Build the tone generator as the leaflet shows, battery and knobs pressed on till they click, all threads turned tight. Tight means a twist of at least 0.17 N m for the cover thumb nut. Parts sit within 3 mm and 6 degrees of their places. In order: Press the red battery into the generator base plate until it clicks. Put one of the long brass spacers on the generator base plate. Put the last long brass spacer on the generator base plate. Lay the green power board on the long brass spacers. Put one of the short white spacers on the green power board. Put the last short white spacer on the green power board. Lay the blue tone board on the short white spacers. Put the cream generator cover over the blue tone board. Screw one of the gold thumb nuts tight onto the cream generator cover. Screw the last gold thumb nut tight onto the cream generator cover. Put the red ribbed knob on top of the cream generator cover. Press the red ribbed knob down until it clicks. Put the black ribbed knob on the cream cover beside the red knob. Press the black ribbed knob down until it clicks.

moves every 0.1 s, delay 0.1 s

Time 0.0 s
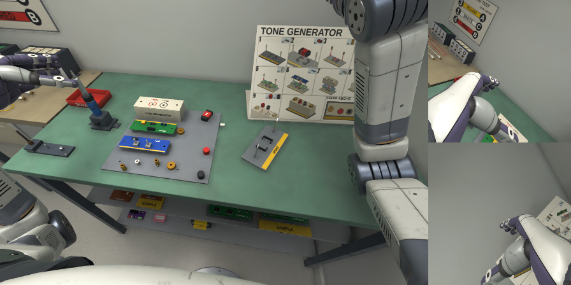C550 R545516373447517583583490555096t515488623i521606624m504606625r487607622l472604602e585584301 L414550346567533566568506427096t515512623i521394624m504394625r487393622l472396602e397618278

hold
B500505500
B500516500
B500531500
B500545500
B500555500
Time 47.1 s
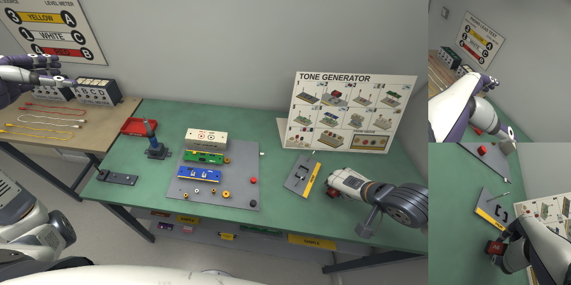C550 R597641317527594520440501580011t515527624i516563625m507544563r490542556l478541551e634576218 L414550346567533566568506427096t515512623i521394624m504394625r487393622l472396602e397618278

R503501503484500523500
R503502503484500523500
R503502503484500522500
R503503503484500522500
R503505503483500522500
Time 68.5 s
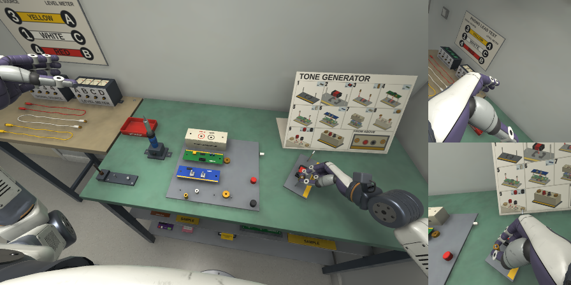C550 R571633325434571523533500595000t516536624i516557625m507545563r490543556l478542551e618605211 L414550346567533566568506427096t515512623i521394624m504394625r487393622l472396602e397618278

R500520500
R500516500
R500512500
R500508500
R500504500t501511496
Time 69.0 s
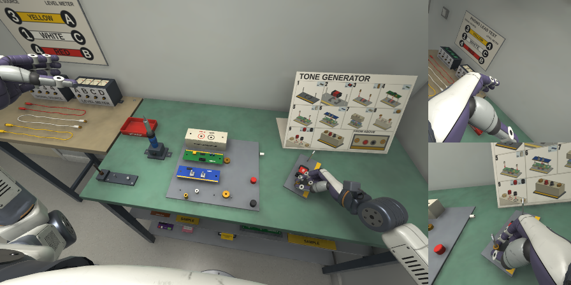C550 R571642325433571523532500595000t516536624i516557625m507545563r490543556l478542551e616607210 L414550346567533566568506427096t515512623i521394624m504394625r487393622l472396602e397618278

hold
hold
Rt500505498i501495498
Rt500500501i500499500
Rt500498500i500502500
Rt500496500i499504500
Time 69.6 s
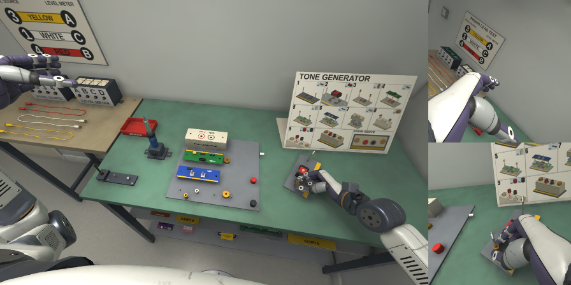C550 R571643325434571523533500595002t516535624i516558625m507545563r490543556l478542551e615608210 L414550346567533566568506427096t515512623i521394624m504394625r487393622l472396602e397618278

Rt500493500i499509500m500500502r500499502l500499501
Rt500494500m500497504r500497503l501498505
Ri500504500m500499507r500498506l500499503
Rm500500504r500499504l501499505
R500498500m500500503l501499504
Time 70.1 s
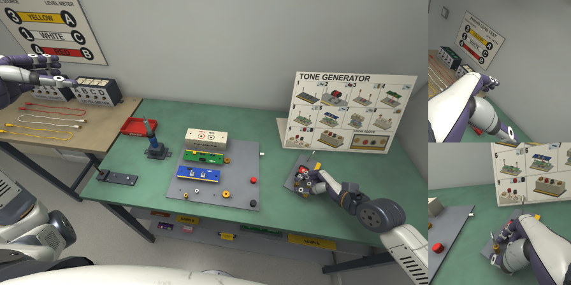C550 R571643325434571523533500595012t515527624i515567626m507543567r490540559l478540554e615608210 L414550346567533566568506427096t515512623i521394624m504394625r487393622l472396602e397618278

R500496500m500500502r500500502
R500489500m500500502r500500502l500499502
R498479500m500500502r500500502
R490469499m500500502r500500502l500500501
R477463497500499500500m500500502r500500502
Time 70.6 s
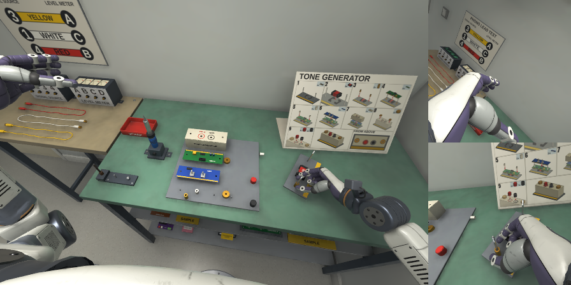C550 R570639325434571523533500595013t515527624i515567626m507543571r490540564l478539559e616607210 L414550346567533566568506427096t515512623i521394624m504394625r487393622l472396602e397618278

R464464495500498500500m500500502r500500502
R454471494500497501500m499501502
R448478494500496501500
R446483494500496500500
R445485493500497500500
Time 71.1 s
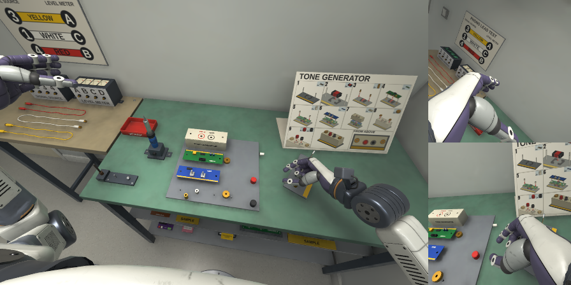C550 R551623322432571521529500596013t515527624i515567626m506543574r490540566l478539559e612613217 L414550346567533566568506427096t515512623i521394624m504394625r487393622l472396602e397618278

R445486493500497500500
R445488493500496500500
R444490493500496500500
R444491493500497501500
R444492493500497501500
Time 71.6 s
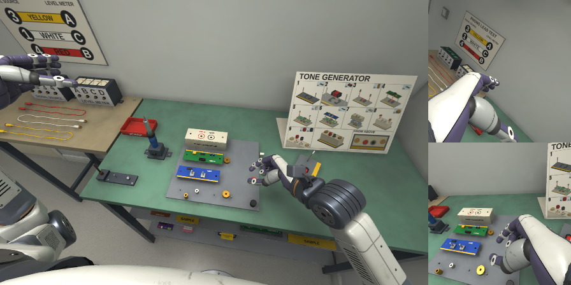C550 R523616319432571517523500597013t515527624i515567626m506544574r490540566l478539559e594627231 L414550346567533566569506427096t515512623i521394624m504394625r487393622l472396602e397618278

R444495493500496500500
R443498493500496500500
R446506493500497500500e466507516
R450519493500497500500e484502512
R463532495e499500502
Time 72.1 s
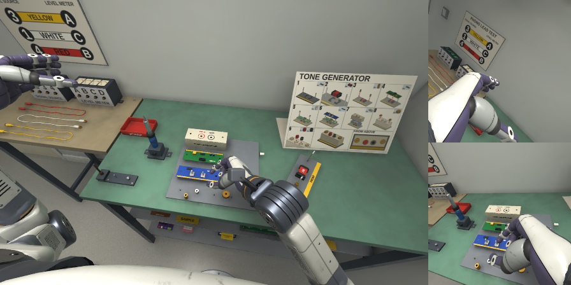C550 R493614315430571513518500598013t515527624i515567626m506544574r490540566l478539559e571635243 L414550346567533566569506427096t515512623i521394624m504394625r487393622l472396602e397618278

R479539497e504501489
R491537498
R498529499
R500518500
R501509500
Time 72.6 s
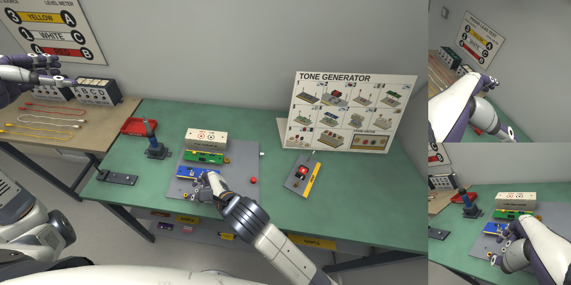C550 R482631313430571512516500599013t515527624i515567626m506544574r490540566l478539559e572635239 L414550346567533566568506427096t515512623i521394624m504394625r487393622l472396602e397618278

hold
hold
hold
R497504501
R494508502
R490513502
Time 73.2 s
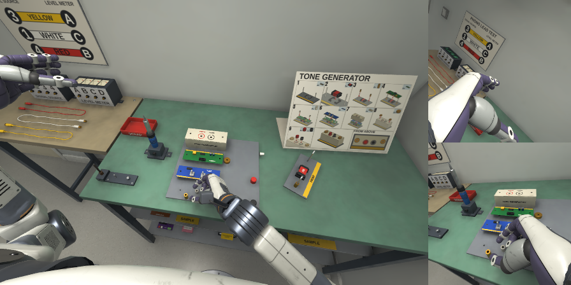C550 R482634314430571512516500599013t515527624i515567626m506544574r490540566l478539559e572635237 L414550346567533566568506427096t515512623i521394624m504394625r487393622l472396602e397618278

R488516502
R487517502
R489514502
R491510501
R495507501
